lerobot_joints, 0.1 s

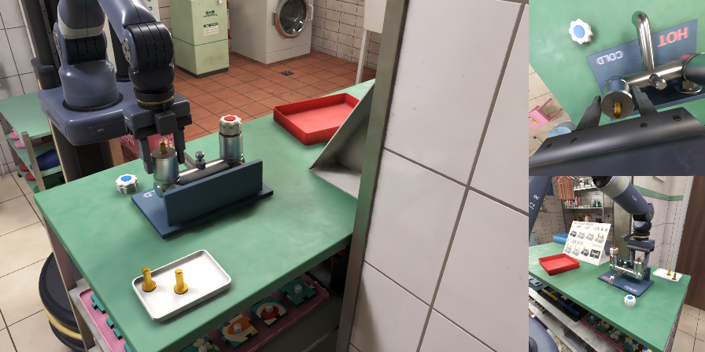R joints 5 45 70 0 66 -2, 587 -47 118, 0 1 -100, 6 100 1, 55. Torso joints 525. Base. Camera 1280 -358 552, -66 53 -54, 63 78 1
{"j1.pos": 5.3, "j2.pos": 45.0, "j3.pos": 69.6, "j4.pos": 0.5, "j5.pos": 65.6, "j6.pos": -2.2, "grip.pos": 50, "t1.pos": 525.4, "forward.pos": 0.0, "left.pos": 0.0, "turn_left.pos": 0.0}

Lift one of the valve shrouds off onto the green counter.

{"j1.pos": 5.3, "j2.pos": 45.0, "j3.pos": 69.5, "j4.pos": 0.5, "j5.pos": 65.7, "j6.pos": -2.2, "grip.pos": 18, "t1.pos": 525.4, "forward.pos": 0.0, "left.pos": 0.0, "turn_left.pos": 0.0}
